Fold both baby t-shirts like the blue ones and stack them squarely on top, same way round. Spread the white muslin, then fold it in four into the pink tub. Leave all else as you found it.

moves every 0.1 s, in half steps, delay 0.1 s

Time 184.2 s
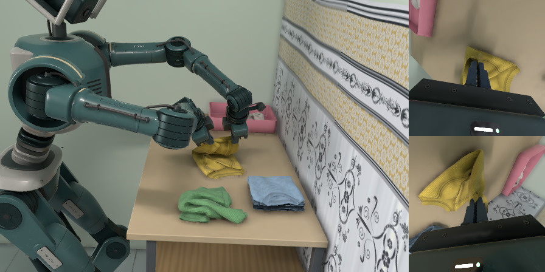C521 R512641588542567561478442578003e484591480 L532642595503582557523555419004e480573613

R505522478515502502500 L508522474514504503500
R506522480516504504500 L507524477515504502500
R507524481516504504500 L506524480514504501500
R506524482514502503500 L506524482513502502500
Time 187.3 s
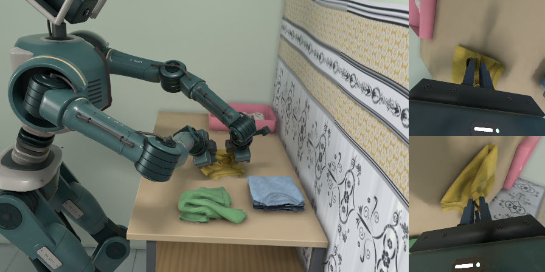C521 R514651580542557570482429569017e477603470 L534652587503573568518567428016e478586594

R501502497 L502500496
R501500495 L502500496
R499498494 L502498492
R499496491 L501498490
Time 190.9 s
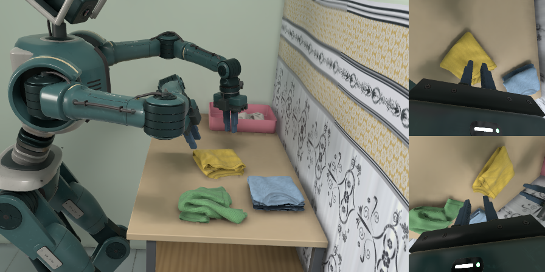C521 R499630560535588533525458587029e481577468 L528636601510600501578493438018e469572652

L476534480497466507496e506514491
L480532482498466508500
L484532486498466508494
L490532492497468507500
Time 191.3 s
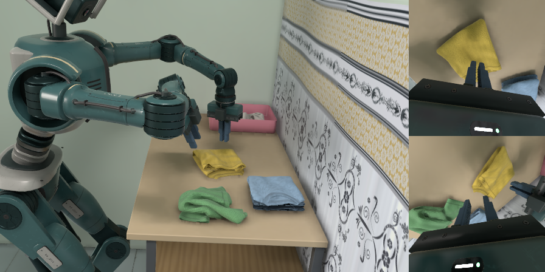C521 R499630560535588533525458587029e481577468 L523643596504600501591497459006e470575651

L494532494499474505500
L498532497
L499532498
L501532502
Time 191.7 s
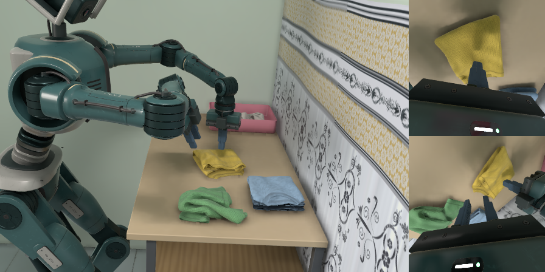C521 R499630560535588533525458587029e481577468 L521649595500600500597500475000e471579649

L501532502
L502530499
L500530500
L500528500
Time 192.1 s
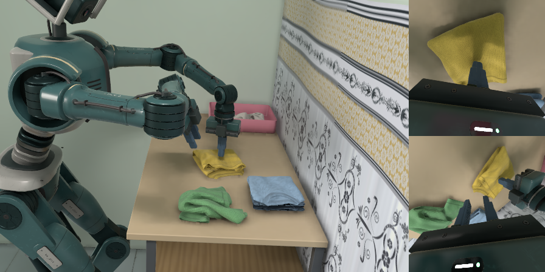C521 R499630560535588533525458587029e481577468 L521656595500600500597500475000e472583648

L500522500
hold
L500502500
hold
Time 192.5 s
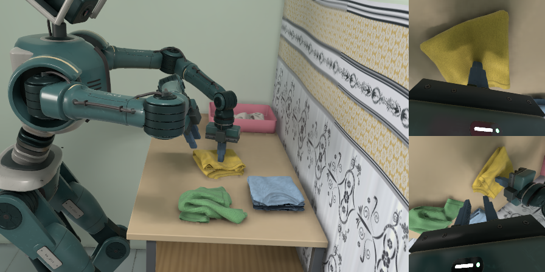C521 R499630560535588533525458587029e481577468 L521660595500600501597500475000e472585648

hold
L500504500
L500506500
hold
hold
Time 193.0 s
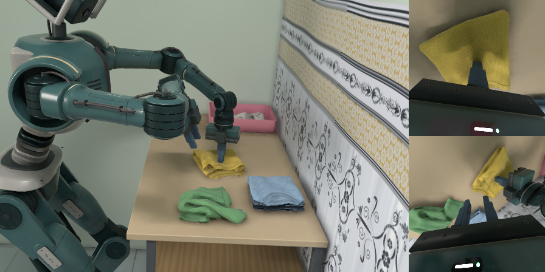C521 R499630560535588533525458587029e481577468 L521661595500600500597500475000e472585648

hold
L500504500
L500506500
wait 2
L481504500498502501500e496494509
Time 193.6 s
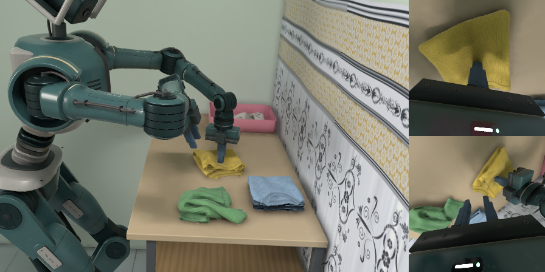C521 R499630560535588533525458587029e481577468 L521661595500600500597500475000e472586647

L461504501
L452502501500504500500
L452504501500504500500
L456504501500504500500
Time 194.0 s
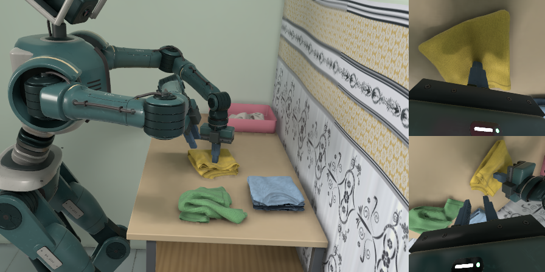C521 R499630560535588533525458587029e481577468 L515661595500600500596500473000e470584651

L459504502500504500500
L464504503501504502500
L466504502499504503500
L469504503499504503500
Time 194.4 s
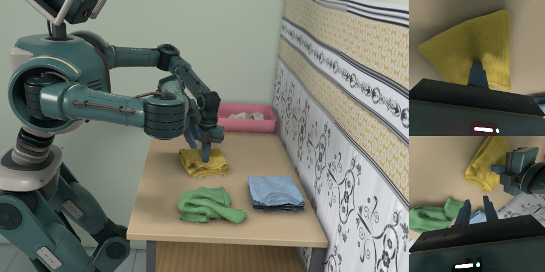C521 R499630560535588533525458587029e481577468 L507661595501600500596499470000e468584655

L472504503500504500500
L474504504500504500500
L479502504501504502500
L483504503501504502500
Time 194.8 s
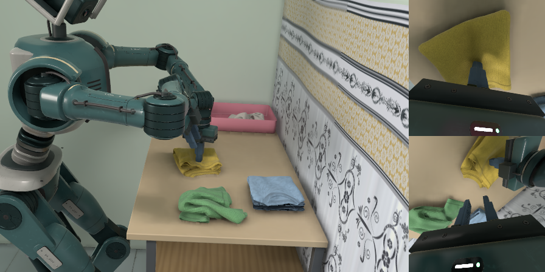C521 R499630560535588533525458587029e481577468 L502661596501600500595499468000e466584658

L486504504501504502500
L491504505500504500500
L494502506498504501510
L497496507498494504507
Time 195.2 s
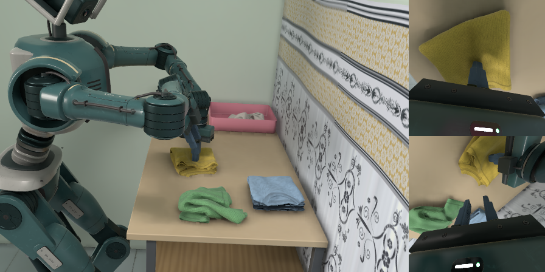C521 R499630560535588533525458587029e481577468 L499661596501600500594499465000e465584659

L498488508497484507510e495488508
L503474512495480508500
L507460515495480508508
L509450515495480508500
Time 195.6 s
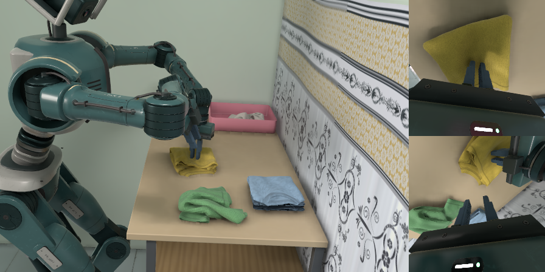C521 R499630560535588533525458587029e481577468 L499659598497600498596502473010e464582661

L513444518494480506506
L516440518494480506500
L516442518495480508500
L512460512
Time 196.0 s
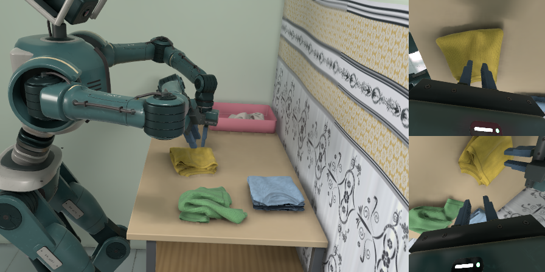C521 R499630560535588533525458587029e481577468 L502648602493600493599506487020e461578664

hold
L500500500500500500500
hold
R501502502500502500500
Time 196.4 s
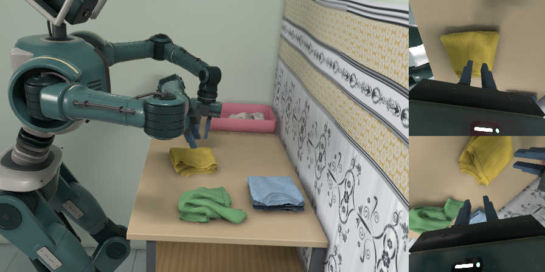C521 R499630560535588533525458587029e481577468 L503642603492599491599508492020e460577665

R504504507500512507500 L503502501498498501500
R507508512499520517500 L505504504499496503503
R509512515499526522500 L506506506499494503500
R510514517499526522503 L504506507499494503500
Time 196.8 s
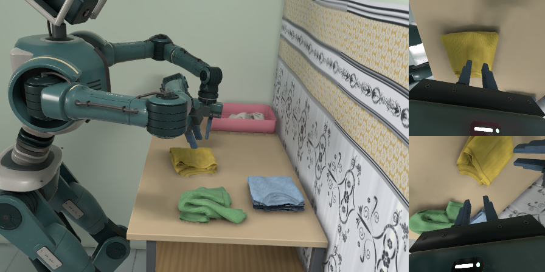C521 R500631562531591529537460584029e482577471 L504643603491599491599509494023e460577665

R511516519501526521500 L506506506498496504500
R514516522501526521500 L507506507498496504500
R515518521499526522500 L507508507499496503500
R516518523499526522500 L508508509499494503504
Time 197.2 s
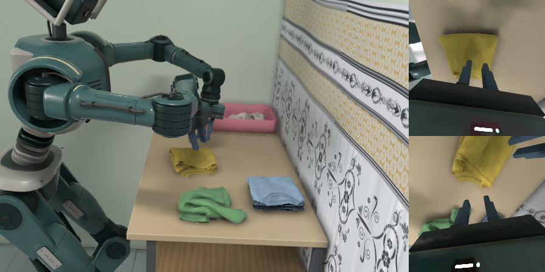C521 R502634566522595524557468575032e484579478 L505644605489599489599511497023e460578665

R517520525501526521500 L508508509499494503500
R516520526501526521500 L508506509499494503503
R516520526499526522500 L508506509499496503500
R517520527499526522500 L511508510498496504500
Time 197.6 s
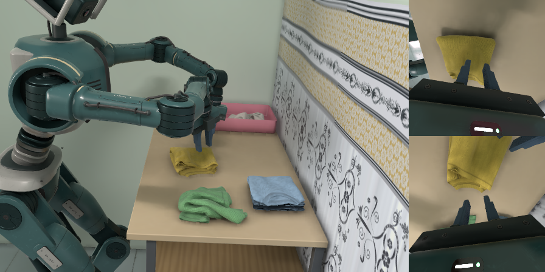C521 R506639571511597520575479563032e486583486 L507646607487598488599513501029e460579665

R518522526501526521500 L511510510498496504500
R517522525501526521503 L508508509499494503503
R517520525501526521500 L507508507499494503500
R516518526499526522500 L508508509499494503500
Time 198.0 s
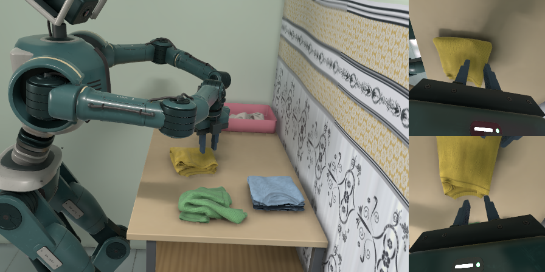C521 R509643576499598519588492547035e486586494 L508648609485598487599516505032e461580664

R515518524499526522500 L508508509498496504500e503496498
R515518521501526521500 L507506507499496503500
R514516519501526521500 L506504506499496503500
R513514518501526521500 L506504506499494503504
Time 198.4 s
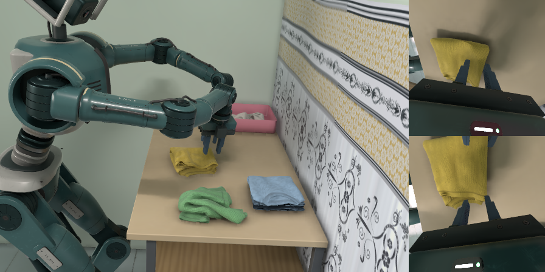C521 R513647581487597520595506530035e486590503 L510649610483597485598518508032e461580664

R510512517499526522500 L506506506498494504500
R508510514500524519500 L505504504
R505506509500516512500 L502502503499498503500
L501500502
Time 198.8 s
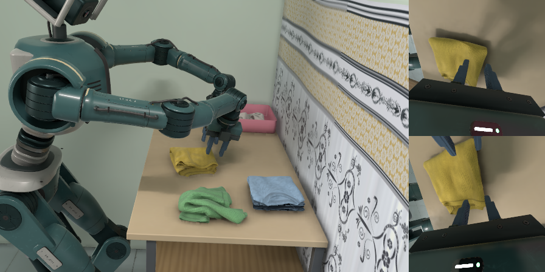C521 R515649584477595523597520512035e485592510 L511650612482597484597520511036e461581663

hold
hold
R500512500 L500512500
R500524500 L497522499
R498530501 L497528499
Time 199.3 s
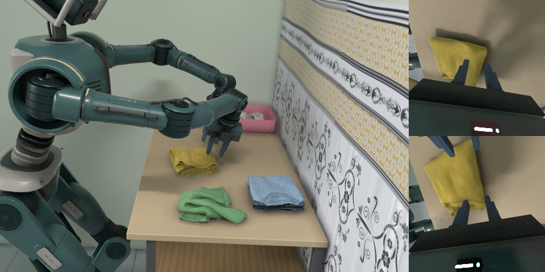C521 R515650584477594524597521511035e485593511 L511651612481597484597521511036e462581663

R500526500 L497526499
R500522500 L499524498
R500520500 L499522498
R498520501 L500520500
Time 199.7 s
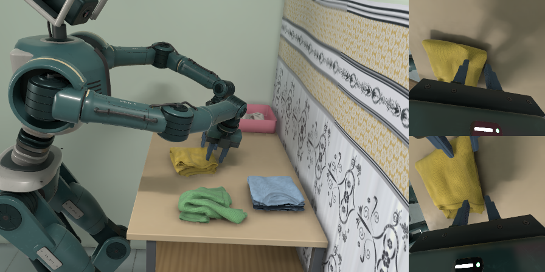C521 R515656585477594523597521511035e484596511 L511657611481597484597521511036e462584663

R500518500 L498518501
R501514502 L500514500
R501512502 L500514500
R500512500 L500512500
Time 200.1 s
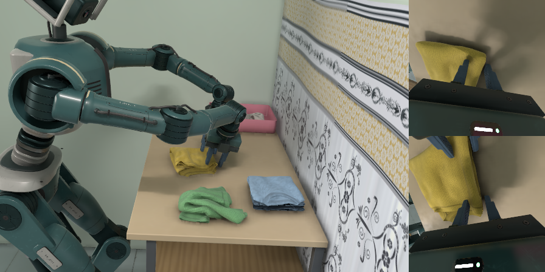C521 R515659585477594523597521511035e483598512 L510660612481597484597521511036e462586662

R500510500 L500510500
R500506500 L500506500
hold
hold
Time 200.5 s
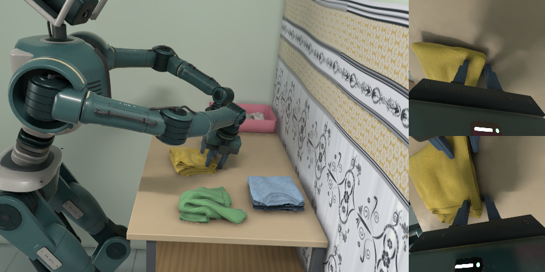C521 R515661585477594523597521511035e483599513 L510662612481597484597521511036e462587662

hold
hold
hold
R499502498
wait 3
R500502500498500501496 L500502500500500500495
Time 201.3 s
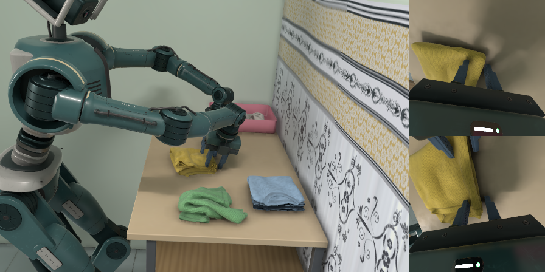C521 R514661585477594524597521512035e483599512 L510662612481597484597521511036e462587662

hold
R498502501
hold
hold
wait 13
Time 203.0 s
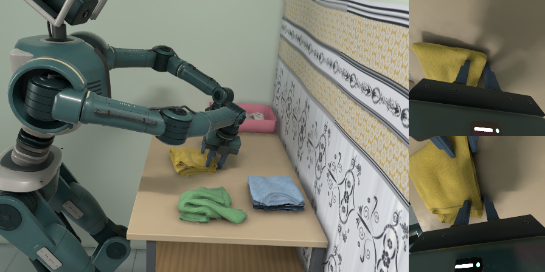C521 R514661585477595523597521511031e483598513 L510662611481597484597521511031e462587662

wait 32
R500502500500500500495 L499502498500500500493
L497502499
R497502499 L498502501500500500490
R499500498500500500497
L500502500500500500509
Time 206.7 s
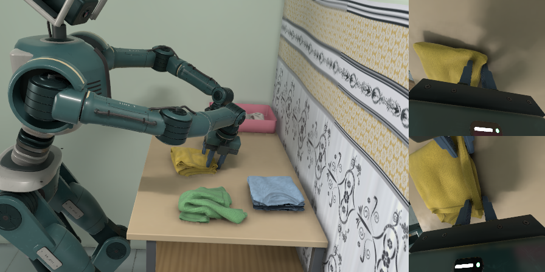C521 R514661585477595523597521511026e483599513 L510662611481597484597521511016e462587662

hold
hold
hold
R500502500500500500497 L500502500500500500494
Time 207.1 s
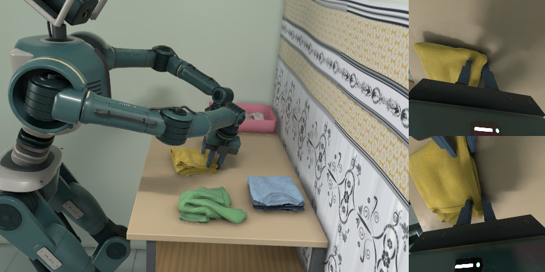C521 R514661584477595523597521511023e483599512 L510662611481597484597521511025e462587662

R500502500500500500497
hold
L500502500
R500502500500500500493 L500502500500500500494
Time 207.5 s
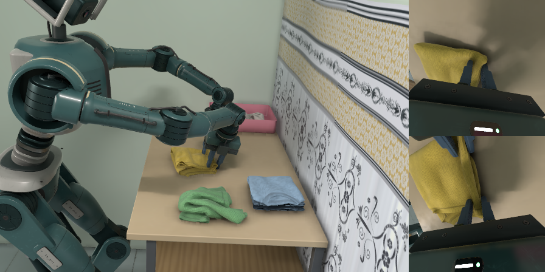C521 R514661584477595523597521511021e483599512 L510662611481597484597521511020e462587662

R498502501 L498502501
hold
hold
R500502500500500500496 L500502500500500500495
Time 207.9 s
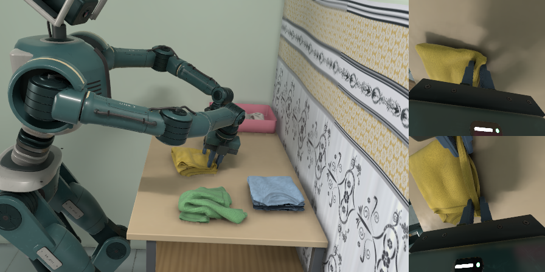C521 R514661585477595523597521511014e483599512 L510662611481597484597521511014e462587662

hold
R500502500500500500496 L498504501500500500496
R497504499
R499504498 L498504501
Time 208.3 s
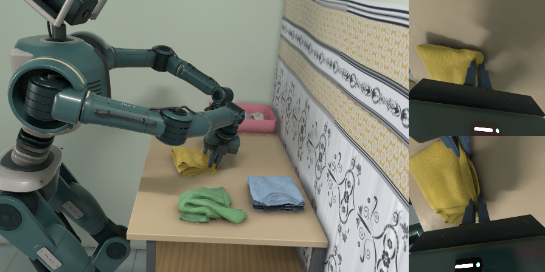C521 R513661585477594523597521511008e483599512 L510662611481597484597521511007e462587662

hold
hold
L498504501
hold
R499504498
L498504501
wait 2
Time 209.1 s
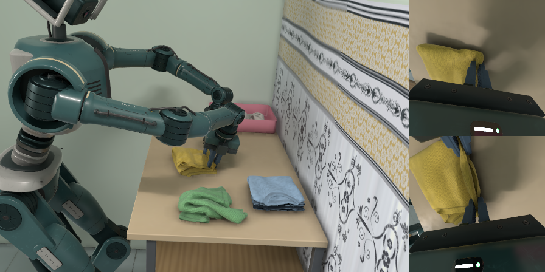C521 R513661585477594523597521511008e483599512 L509662611481597484597521511007e462587663

hold
hold
hold
hold
hold
hold
hold
hold
hold
hold
hold
hold
hold
L498504501
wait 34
R499498498501500497500 L497498502501500497500
R496490498501500495500 L494490501501500495500
R495484499500500493500 L494482501500500493500
R493478500500500493500 L493478500500500493500
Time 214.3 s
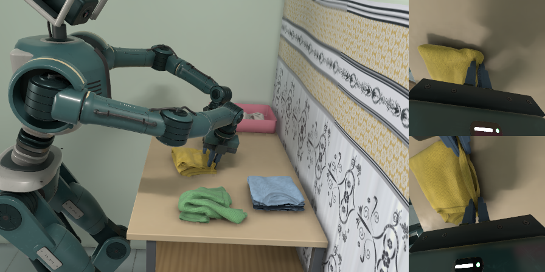C521 R513660584479595524598519511007e484598509 L508660611483597484598518511006e460585665

R493474500500500493500 L493476500500500493500
R495474499500500493500 L495474499500500493500
R495476499500500493500 L495474499501500495500e490480511
R495476499501500495500 L493476500501500495500
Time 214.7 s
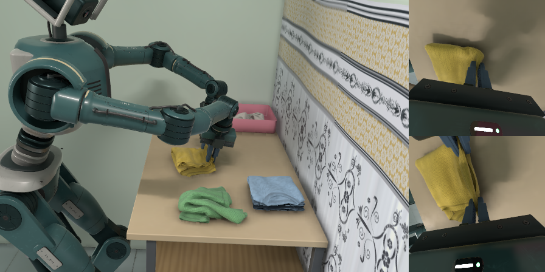C521 R511655584484596524598514512007e485595506 L507656611488598484598514511006e458584667

R495478499501500495500 L495480499501500495500
R496484500501500495500 L496484500501500495500
R497490499 L498490501
L498496501501500497500
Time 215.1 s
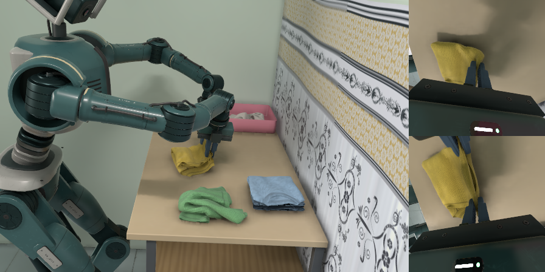C521 R510651584488596525599509512007e485592503 L506651611492599485599510511006e456581669

L500500500
hold
R500498500 L500498500
R500484500499500498500 L500484500
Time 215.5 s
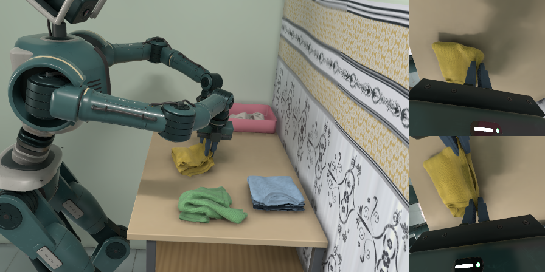C521 R510650584488596525599509512007e485592503 L506651611493599485599508511006e456580669

R500468500500500496500 L500466500501500497500
R499458498 L499458498500500496500
R499458498500500496500 L499460498500500496500
R501460497500500496500 L499460498501500497500
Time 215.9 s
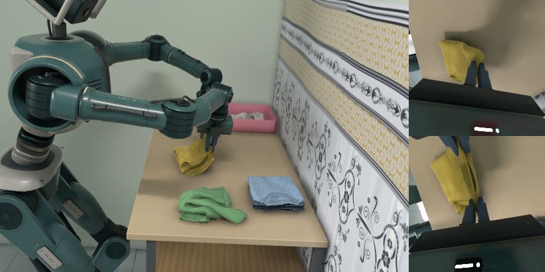C521 R510645584490596525599507512007e486589502 L506645611495599485599507511006e455578670

R501462497 L499462498501500497500
R500464496501500497500 L501464497501500497500
R500466496501500495500 L502464496500500496500e495478503
R500466496 L501464495501500495500
